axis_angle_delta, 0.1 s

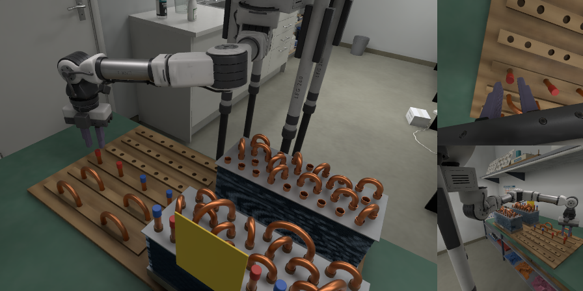R 747 -214 97, 0 1 -100, -51 86 0, 26. Base. Camera 1113 415 596, -69 -41 -59, -55 83 7

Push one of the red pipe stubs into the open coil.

position: 0.0 0.0 -0.4
base: 0.0 0.0 0.0
